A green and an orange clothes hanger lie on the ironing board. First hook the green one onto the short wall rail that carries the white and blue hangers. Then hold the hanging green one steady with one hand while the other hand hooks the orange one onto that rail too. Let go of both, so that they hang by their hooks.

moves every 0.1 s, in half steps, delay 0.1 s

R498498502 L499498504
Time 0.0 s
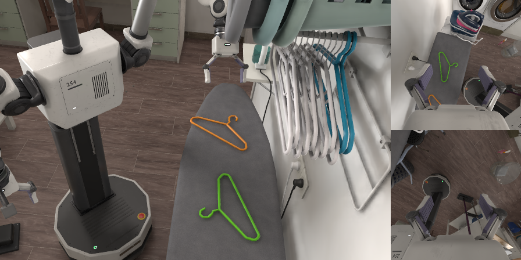C544 R405684361500600500425500433096e357612422 L535651457507577436401497485096e478600551

E496490
E486466
E475438
E469422
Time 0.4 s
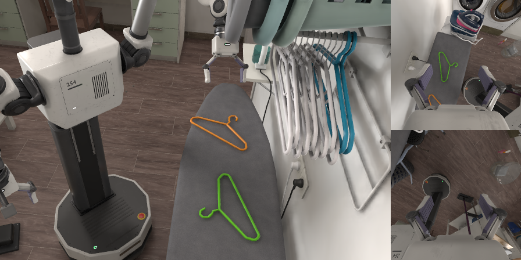C544 R404684361500600500425500433096e357612422 L535651458507577436401497485096e478600551

E471427
E481451
R499498504
hold
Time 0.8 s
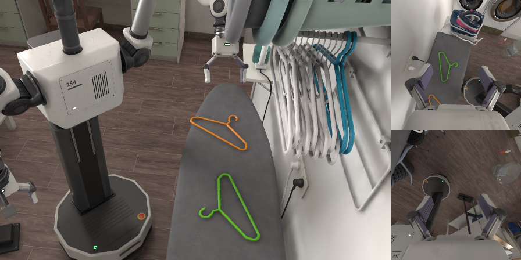C544 R404684361500600500425500433096e357612422 L535651458507577436401497485096e478600551

hold
hold
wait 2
R525496511504500492460 L499514498503506497460
R554492517507498483460 L501532491508516493460
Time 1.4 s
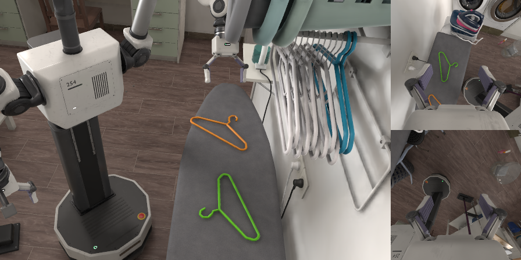C544 R404684361500600500425500433096e357612422 L535651458507577436401497485096e478600551

R587490526513496475460 L504550486511524490460
R606488532515496470460 L507562483513530487460
R616488537518494466470 L507568483514532487500
R617486541519494464500 L505568484514534487500
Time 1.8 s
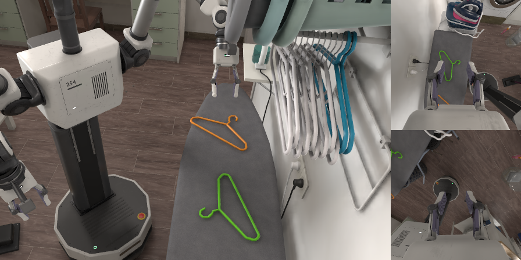C544 R420682365515599508428516433044e365612423 L535660454503581441400504500042e481601544

R615486541519494462500 L503564484514536485500
R613486540519492462500 L504564486512536485500
R615488539519492462500 L506566487513534487500
R616490537519492462500 L508566487513534487500
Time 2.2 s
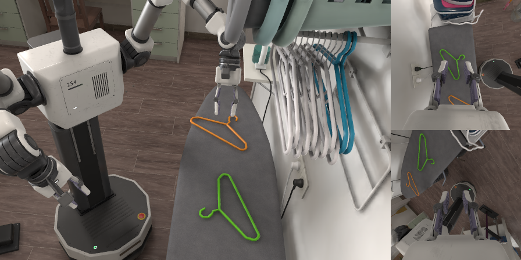C544 R444680373537591521438541433030e376614423 L537674450498586450404513526036e486605535

R618490536517492463500 L508566487511536488500
R618488536517492463500 L506566487511536488500
R615488535516494461500 L507564489509536489500
R613488536516494461500 L508562491509536489500
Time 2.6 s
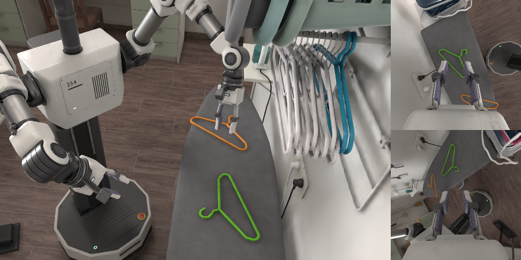C544 R468678380555576534454562436030e389618422 L539689447494591458415517550036e491611525

R614490537516494459500 L508562491509536489500
R612490538516494459500 L507560489509536489500
R612492538514494459500 L508562491509538489500
R611492541514494459500 L508562491507538489500
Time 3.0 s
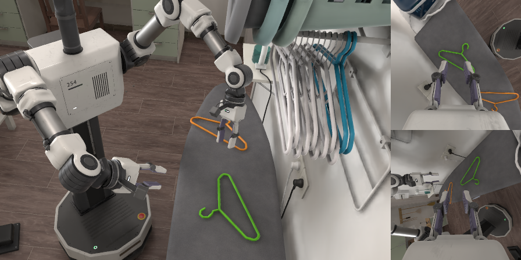C544 R492676387571555544475577442030e403626421 L540702445491594467433519572036e496618517

R610492545514494459500 L508560493508536491500
R605492547514494459500 L508558493508536491500
R582492542511496465500 L508558493506538492500
R558494533508498474500 L508558491505538490500
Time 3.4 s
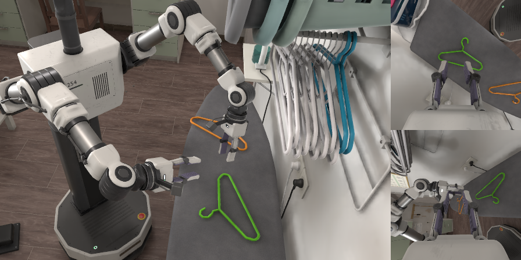C544 R515675395580531552500586448030e417638422 L543715443489596475456518588036e500626509

R528496520506500485500 L506556494505538490500
R507496508 L504556494505538490500
R496498501501500497500 L506554494506538492500
R494498502 L506554492506538492500
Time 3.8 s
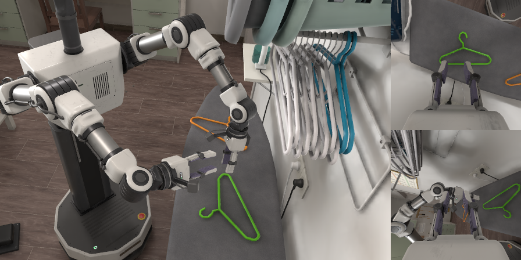C544 R523675399582520554510587452030e422643423 L545727441489598482483516597036e504635503

L508554493504538492500
L508554493504538492500
L509552495504538492500
L506552494504538492500
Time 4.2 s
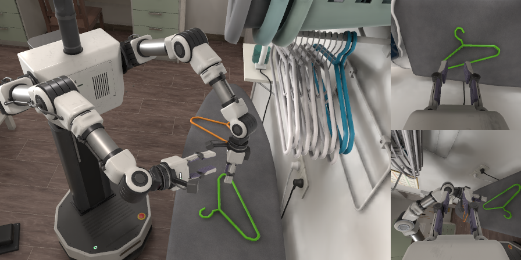C544 R523675399582519554511587452030e422643423 L547739439490599488511513599036e506644497

L506552494504538492500
L506552494504540492500
L506552494504540492500
L506550494504538492500
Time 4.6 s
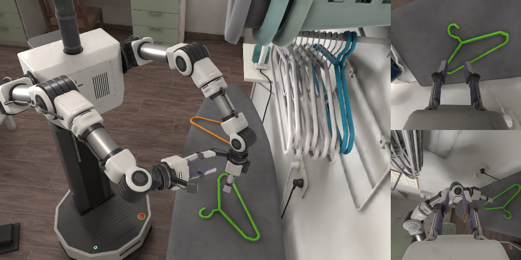C544 R523675399582519554511587452030e422643423 L549750437492599494538509592036e508654492

L506550494504538492500
L506552494502538493500
L506554494502538493500
L506554494502538493500
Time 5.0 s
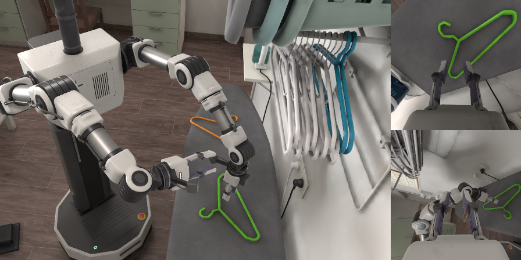C544 R523675399582519554511587452030e422643423 L551761436495600498562504578036e509664489

L504552494502530493500
L503546497501520496500
L500526500
R497498503 L499508503499502498500
